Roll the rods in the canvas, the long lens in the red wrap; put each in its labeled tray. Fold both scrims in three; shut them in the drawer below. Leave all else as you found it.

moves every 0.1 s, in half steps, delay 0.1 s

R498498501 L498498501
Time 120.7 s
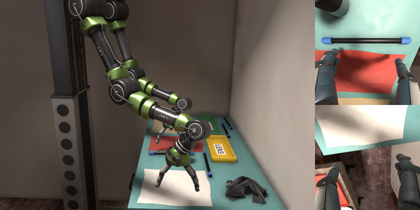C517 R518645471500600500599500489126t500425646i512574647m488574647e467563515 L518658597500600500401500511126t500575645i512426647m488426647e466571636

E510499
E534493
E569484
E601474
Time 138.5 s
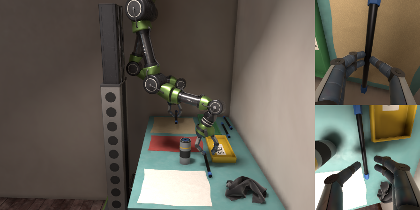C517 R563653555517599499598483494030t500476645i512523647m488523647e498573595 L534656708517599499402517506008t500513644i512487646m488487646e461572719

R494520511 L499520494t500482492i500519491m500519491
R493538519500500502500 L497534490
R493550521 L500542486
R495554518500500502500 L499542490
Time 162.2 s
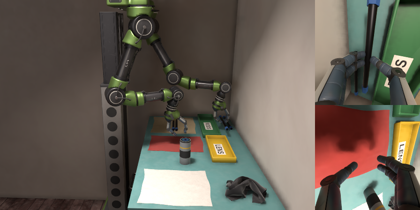C517 R533652618541591498591459495045t500468645i512530646m488530647e443589595 L608656677530595498405531505010t500514645i512487646m488487646e523589704

L393484541498500484500
L393488541498500484500
L393490541500500486500
L395494540500500488500
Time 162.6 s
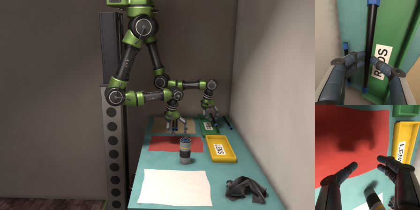C517 R533652618541591498591459495045t500468645i512530646m488530647e443589595 L591653684539592497408539505010t500514645i512487646m488487646e500596711

L395498540499500490500
L393500541499500492500
L393502541
L393504543501502496500
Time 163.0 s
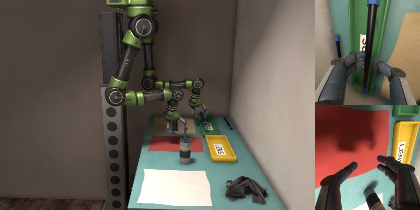C517 R533652618541591498591459495045t500468645i512530646m488530647e444589595 L574653691545589497411545505010t500514645i512487646m488487646e480597718

L395506544
L393510541
L393510539500500498500
L394512535
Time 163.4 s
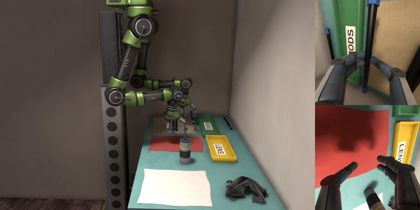C517 R533652618541591498591459495045t500468645i512530646m488530647e444589595 L556654698546589496411546506010t500514645i512487646m488487646e461593723

L394514533501502496500
L389518529
L383524524
L388530520500502500500
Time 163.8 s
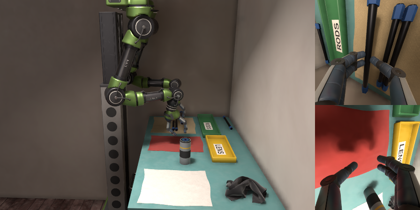C517 R533652618541591498591459495045t500468645i512530646m488530647e443589595 L538657703547588496412547507010t500514645i512487646m488487646e443586728

L403536516500504500500
L434536511
L465532505
L488526502
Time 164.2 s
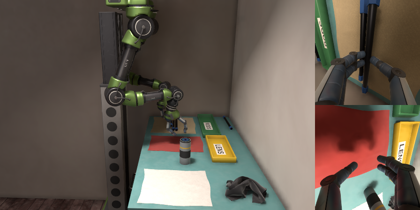C517 R533652618541591498591459495045t500468645i512530646m488530647e443589595 L523663706547588496412548508010t500514645i512487646m488487646e434579734

L496522499
L498516500
L500512500
hold
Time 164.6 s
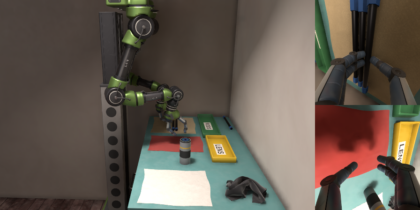C517 R533652618541591498591459495045t500468645i512530646m488530647e443589595 L522666706547588496412547508010t500514645i512487646m488487646e435579734

L500502500
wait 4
L500500500
L502500500
hold
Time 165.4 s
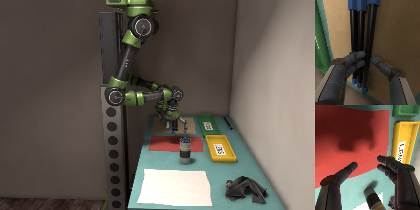C517 R533652618541591498591459495045t500468645i512530646m488530647e443589595 L522667706547588496412547508010t500514645i512487646m488487646e435580734

hold
hold
L500502500t500491496i500509496m500509496
L502502500502500500500t500497499i500503499m500503499
Lt500501500i500499500m500499500
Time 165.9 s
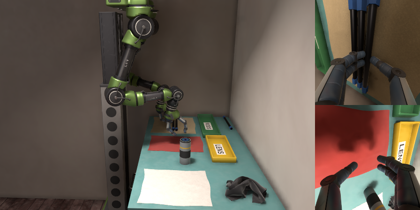C517 R533652618541591498591459495045t500468645i512530646m488530647e443589595 L522667706547588496412547508010t500515645i512487646m488488646e435580733

Lt500502500i500498500m500498500
Lt500503500i500496500m500496500
Li500495500m500495500
Lt500503500
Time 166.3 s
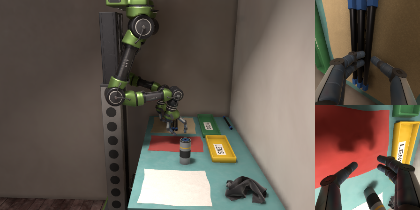C517 R533652618541591498591459495045t500468645i512530646m488530647e443589595 L522667706547588496412547509016t500517645i512485646m488485646e435580734

Lm500497500
hold
hold
L496482499
L494466499498498502500
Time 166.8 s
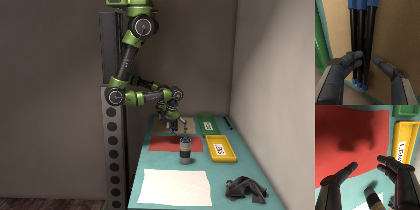C517 R533652618541591498591459495045t500468645i512530646m488530647e443589595 L522667706547588496412547509021t500520645i512482646m488481646e435580734

L498452500
R500500500 L508452499498496502500
L532460501500498502500
L558470502
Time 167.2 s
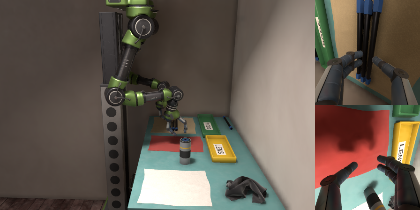C517 R533652618541591498591459495045t500468645i512530646m488530647e444589595 L523659706546589496412546507021t500520645i512481646m488481646e434579733

L586478504502498502500
L608482505
L628486508500498502500
L638488510499498504500
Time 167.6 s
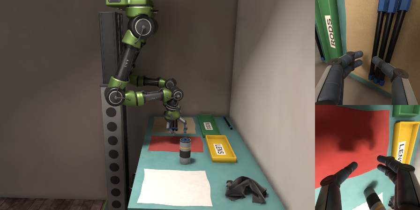C517 R533652618541591498591459495045t500468645i512530646m488530647e444589595 L540656707545589497411546506021t500520645i512481646m488481646e446588723

L644490510
L644492508
L638494508502500502500
L630496506
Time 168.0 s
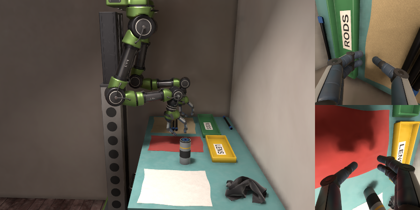C517 R533652618541591498591459495045t500468645i512530646m488530647e444589595 L564655708544590497410544506021t500520645i512481646m488481646e469595717

L624496508501498504500
L624498508
L626498506499498504500
L628498506499498504500
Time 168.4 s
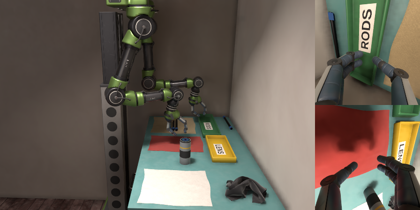C517 R533652618541591498591459495045t500468645i512530646m488530647e444589595 L585655709542591497409542505021t500520645i512481646m488481646e492597715

L628498506499498504500
L624498506501498504500
L615500504501500504500
L604500505501500504500
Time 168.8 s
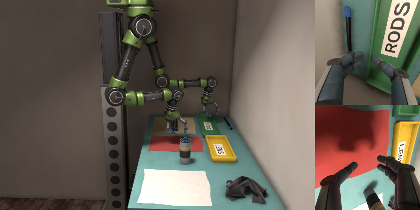C517 R533652618541591498591459495045t500468645i512530646m488530647e444589595 L606655710539592498408539504021t500520645i512481646m488481646e515593714

L588500505
L574500503499498504500
L558506502
L548512501
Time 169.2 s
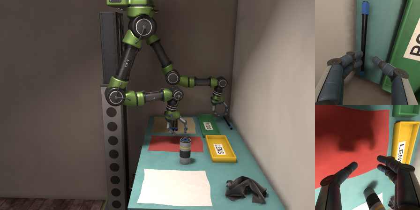C517 R533652618541591498591459495045t500468645i512530646m488530647e443589595 L620656711537593498407537504021t500520645i512481646m488481646e531586714

L538522501500500502500
L532526501500500502500
L522524499
L512516500500500502500
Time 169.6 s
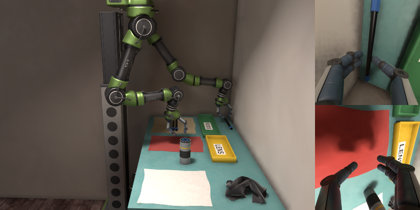C517 R533652618541591498591459495045t500468645i512530646m488530647e443589595 L627660711535594498407535504021t500520645i512481646m488481646e539580714

L504508499
hold
hold
hold
hold
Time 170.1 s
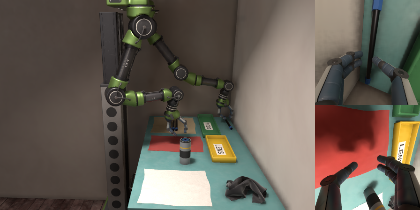C517 R533652618541591498591459495045t500468645i512530646m488530647e443589595 L627661711535594498406535504021t500520645i512481646m488481646e541579714

hold
L498498502
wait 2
L498500500
L498504500
L498510500502498500500
L498514500
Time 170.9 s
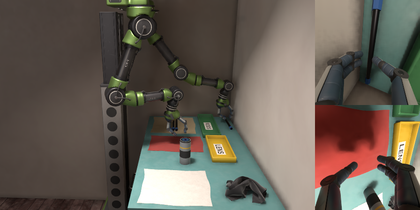C517 R533652618541591498591459495045t500468645i512530646m488530647e443589595 L627662711535594498406535504021t500520645i512481646m488481646e541579714

L500516502
L500518502500500502500
L498518502500500502500
L498518500
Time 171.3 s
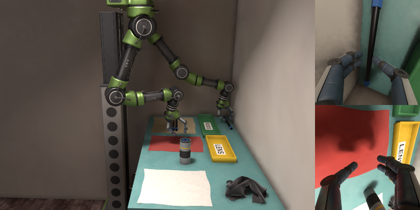C517 R533652618541591498591459495045t500468645i512530646m488530647e443589595 L627665711534594499406534503021t500520645i512481646m488481646e544577714

L500514500
L498510500
hold
hold
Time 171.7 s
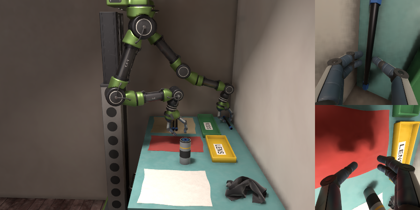C517 R533652618541591498591459495045t500468645i512530646m488530647e443589595 L628667711534594499406534503021t500520645i512481646m488481646e545576714

hold
L498500500t500497500i500503500m500503500
L496502499502500502500t500498499i500502499m500502499
L494502501501500504500t500498500i500502500m500502500
L490502501501500506500t500497499i500503499m500502499
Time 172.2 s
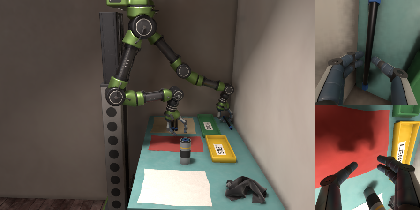C517 R533652618541591498591459495045t500468645i512530646m488530647e443589595 L627668711533595499406533503017t500518644i512483646m488483646e546576713

L488500502499500506500t500492497i500506498m500506498
L484500502501500508500t500499500i500501500m500501500
L482500501501500508500t500496499i500504499m500504499
L482500501501500508500t500500501i500501500m500501500
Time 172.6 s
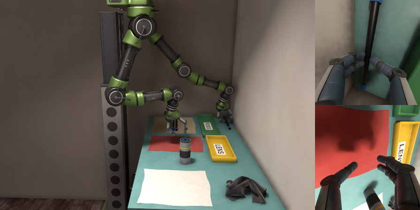C517 R533652618541591498591459495045t500468645i512530646m488530647e443589595 L625668711529596500404529503011t500514644i512486645m488486645e547575713

L482500501499502508500t500499500
L482500501499502508500i500502500m500502500
L482500501501500508500t500499500
L482502501501500508500
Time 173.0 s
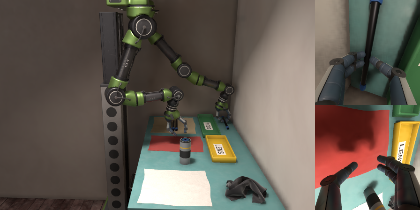C517 R533652618541591498591459495045t500468645i512530646m488530647e443589595 L623668711524597499403524504009t500513644i512487646m488486645e547575714

L480502501501500508500i500501500m500501500
L480502501501502508500t500501500
L480502501501502508500i500500501m500500501
L482502501501500508500t500502501m500499501
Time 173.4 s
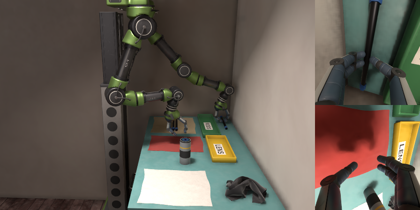C517 R533652618541591498591459495045t500468645i512530646m488530647e443589595 L620668711520598500402520505010t500514644i512486646m488486646e547575714

L484504500t500502501i500499500
L486504500499500504500t500503501i500498500m500499500
hold
Lm500499501
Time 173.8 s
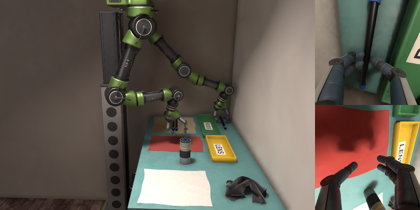C517 R533652618541591498591459495045t500468645i512530646m488530647e443589595 L618669711518598500402518505015t500516645i512484646m488484646e546575714

hold
L498498500t500500501i500501500m500501500
Lt500496500i500504500m500506499
hold
L498500500t500498500i500505500m500505500
Lt500497499i500502499m500503499
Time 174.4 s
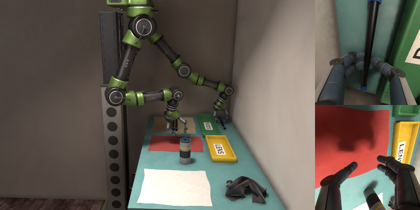C517 R533652618541591498591459495045t500468645i512530646m488530647e443589595 L618669711517598499402517505012t500515646i512486647m488486647e546575714

Lt500491496i500506497m500507497
Lt500485493i500510495m500511495
hold
Li500510496m500512495
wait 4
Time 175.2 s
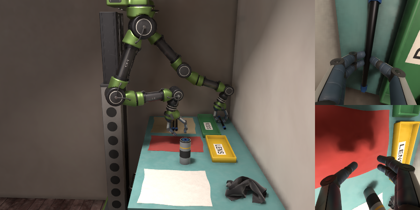C517 R533652618541591498591459495045t500468645i512530646m488530647e443589595 L618669711517598499402517505010t500513644i512487646m488487646e546575714

hold
L496484499500500498500
L496466501499500494500
L490446501500500488500
L478436501498500484500
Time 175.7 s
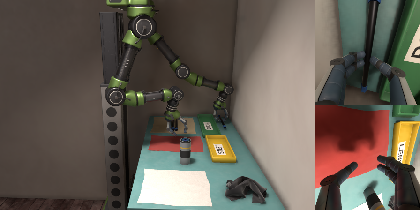C517 R533652618541591498591459495045t500468645i512530646m488530647e443589595 L618665711520598499402520505010t500513644i512487646m488487646e541579714

L452440497499502482500
L426448495499502482500
L398460494499502480500
L378468493499500480500
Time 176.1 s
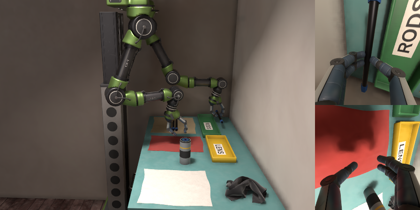C517 R533652618541591498591459495045t500468645i512530646m488530647e443589595 L608656711531595498405531505009t500513644i512487646m488487646e521590714

L366476493499500480500
L362482492499500482500
L366488491498502486500
L374494492499502490500
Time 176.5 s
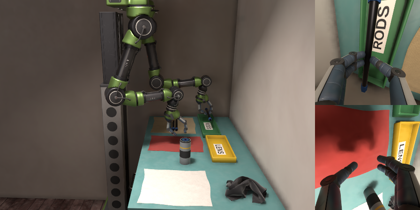C517 R533652618541591498591459495045t500468645i512530646m488530647e443589595 L586652710541591498409541505010t500513644i512487646m488487646e493597715

L382496491
L384498492
L386500492500500502500
L384500492
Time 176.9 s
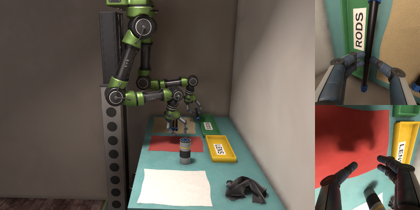C517 R533652618541591498591459495045t500468645i512530646m488530647e444589595 L566652708543590497410543506010t500513644i512487646m488487646e472596717

L386500492499500504500
L388500494499500504500
L390500494499500506500
L392506495501500508500
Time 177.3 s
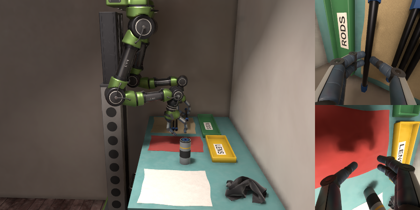C517 R533652618541591498591459495045t500468645i512530646m488530647e444589595 L547652707541591497409541506010t500513644i512487646m488487646e455592720

L396520495500500512500
L402534496500500516500
L421538499500500514500
L441532500500500512500
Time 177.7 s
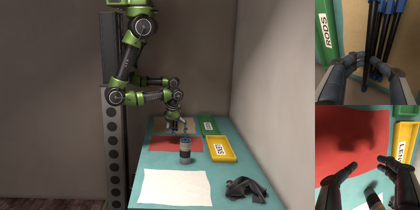C517 R533652618541591498591459495045t500468645i512530646m488530647e444589595 L530656706534594498406534506010t500513644i512487646m488487646e445587725

L466520499
hold
L496504499500500502500
hold
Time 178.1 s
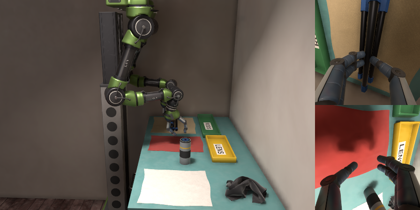C517 R533652618541591498591459495045t500468645i512530646m488530647e444589595 L526659706531595498405531506010t500513644i512487646m488487646e443586726

hold
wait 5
L500502500
L500506500
L500510500
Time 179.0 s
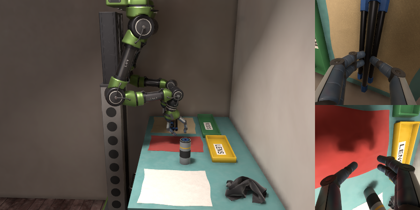C517 R533652618541591498591459495045t500468645i512530646m488530647e444589595 L526659706531595498405531506010t500513644i512487646m488487646e443586725

L500514500500500502500
L500516500
L500518500502500502500
L500514500
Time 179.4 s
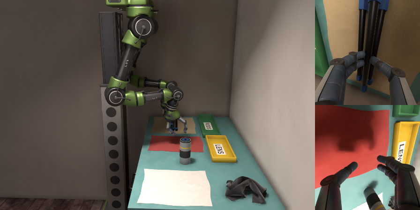C517 R533652618541591498591459495045t500468645i512530646m488530647e444589595 L526662706530595498405530506010t500513644i512487646m488487646e444586725

L500510500
L500506500t500488495i500511496m500513495
hold
hold
